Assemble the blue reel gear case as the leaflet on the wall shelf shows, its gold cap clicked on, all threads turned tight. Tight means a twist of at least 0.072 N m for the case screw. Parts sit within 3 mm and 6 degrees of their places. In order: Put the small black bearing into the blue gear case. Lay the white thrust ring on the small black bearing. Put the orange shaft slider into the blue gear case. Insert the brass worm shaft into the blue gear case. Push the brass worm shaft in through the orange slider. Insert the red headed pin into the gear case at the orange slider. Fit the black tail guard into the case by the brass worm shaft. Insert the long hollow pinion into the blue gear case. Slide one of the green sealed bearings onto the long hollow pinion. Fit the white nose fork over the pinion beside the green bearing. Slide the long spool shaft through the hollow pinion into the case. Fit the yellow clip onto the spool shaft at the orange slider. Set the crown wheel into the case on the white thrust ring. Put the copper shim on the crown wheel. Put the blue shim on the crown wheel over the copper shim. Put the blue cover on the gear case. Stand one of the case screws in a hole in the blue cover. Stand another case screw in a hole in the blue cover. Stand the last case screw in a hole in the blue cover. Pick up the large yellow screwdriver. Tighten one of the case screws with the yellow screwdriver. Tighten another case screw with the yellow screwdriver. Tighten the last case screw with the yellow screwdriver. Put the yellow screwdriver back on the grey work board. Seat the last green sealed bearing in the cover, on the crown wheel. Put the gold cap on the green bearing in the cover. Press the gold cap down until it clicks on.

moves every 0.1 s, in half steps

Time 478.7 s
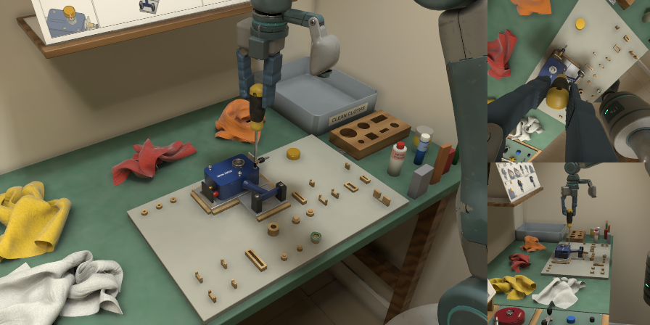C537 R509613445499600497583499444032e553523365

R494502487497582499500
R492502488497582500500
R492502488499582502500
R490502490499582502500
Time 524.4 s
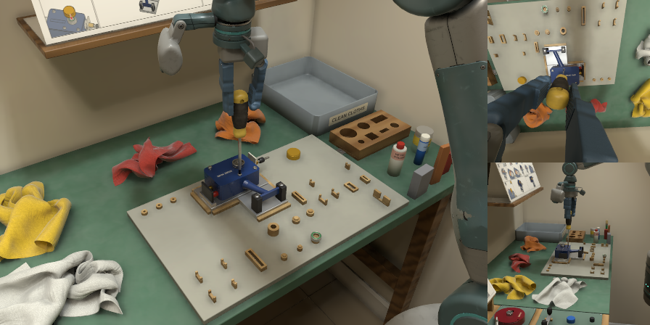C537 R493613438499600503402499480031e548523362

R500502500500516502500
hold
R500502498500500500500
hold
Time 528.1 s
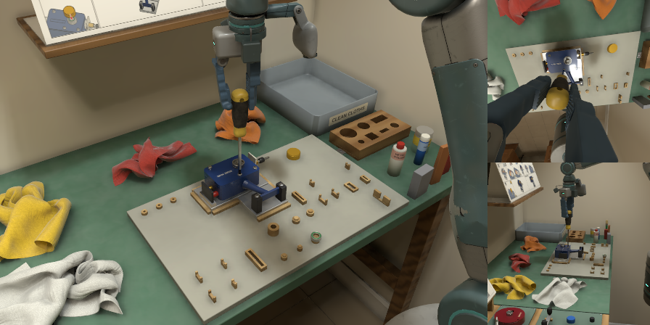C537 R500613442502600497599498512031e548525366

R502504482498600500500
R499504480498610500500
R497504480498612500500
R493504481498612501500
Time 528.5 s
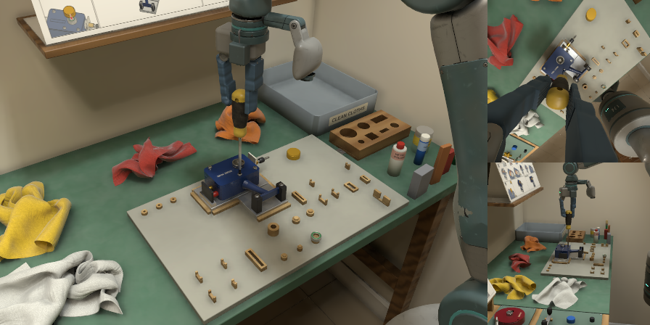C537 R500613439500600497581498441031e550523363

R491504484498610501500
R488504486499610501500
R486504489499610502500
R484504492499612502500
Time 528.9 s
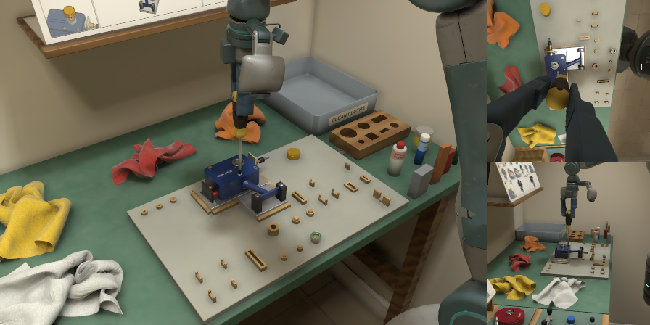C537 R498613436498600498514498401031e550522361

R484504496500612500500
R484504499500612500500
R486504502499610502500
R488504504499610503500
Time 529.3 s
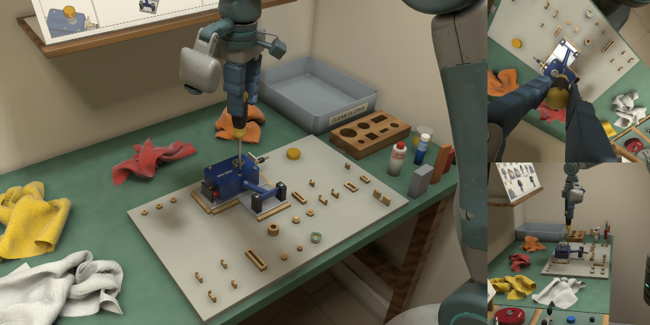C537 R495613436498600500439499421031e549523361

R489504506501608502500
R492504506500594500500
R495504504499574502500
R497504501499542502500
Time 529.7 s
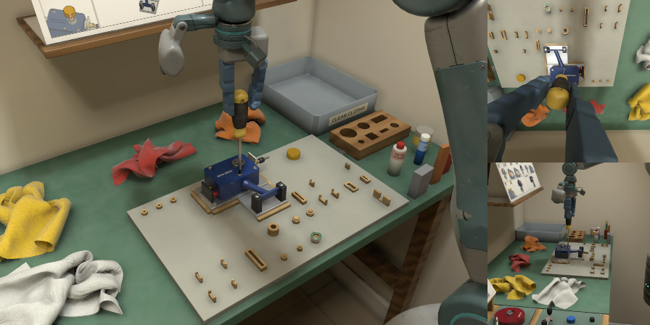C537 R493613438498600502403499476031e548523362

hold
hold
hold
R501496496500496502500
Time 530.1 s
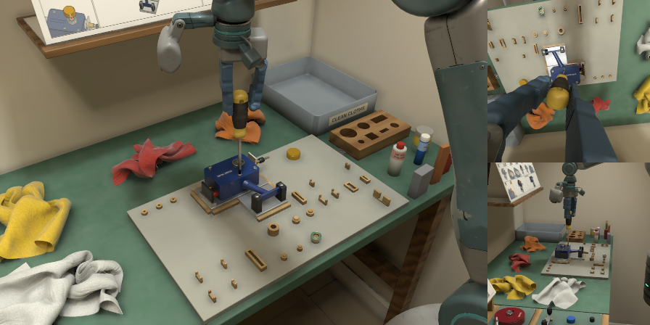C537 R493613438499600503402499482031e547523362

R503490496500486502500
R505488493500466500500
R506492491500444500500
R510496488500418500500
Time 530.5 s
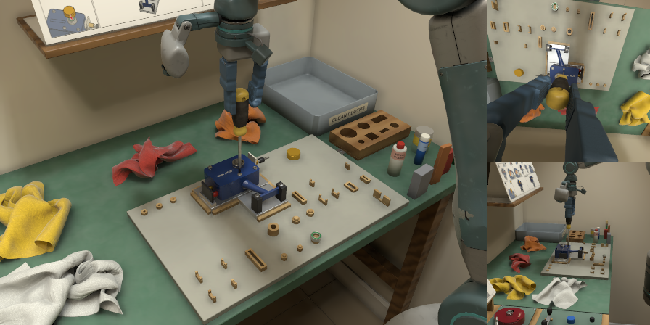C537 R493612437497600502412499453031e548523361

R514496489500402500500
R515496491500394500500
R515496495500392500500
R516498499500390500500
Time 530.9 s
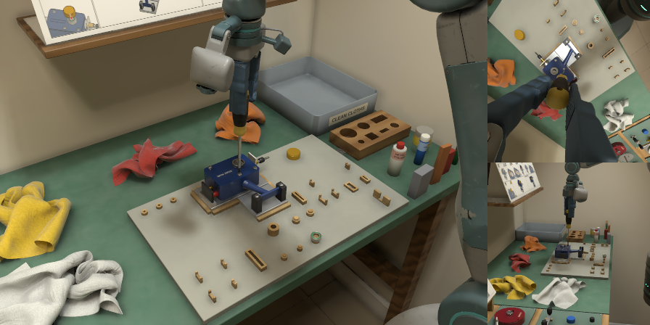C537 R496612436496600499470498405031e550522360

R518498501500390500500
R517498503500392498500
R514498506500392498500
R513498509500392500500
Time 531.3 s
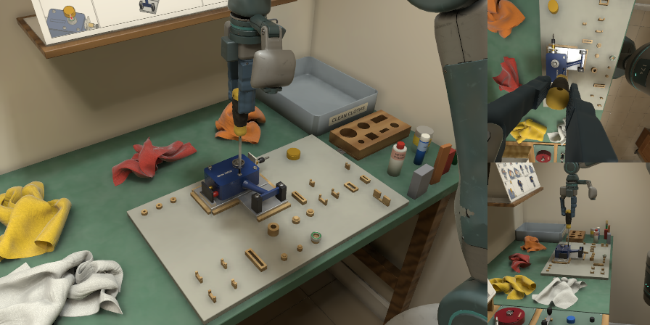C537 R499612437498600496547497412031e550522362

R511496511500390500500
R508496513502390501500
R503498514503392500500
R502498513502392499500
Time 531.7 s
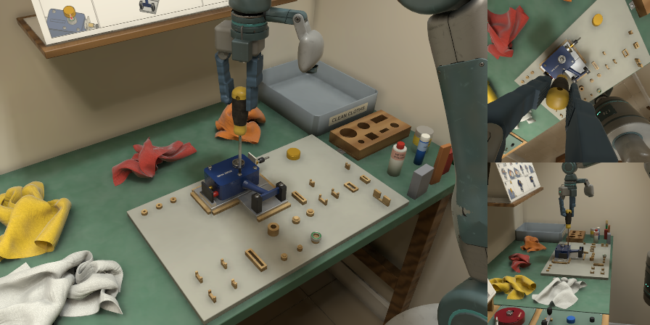C537 R501612440500600496593498462031e549524364

R498496512500394500500
R496496511500408502500
R496498508502428502500
R497498504502460500500
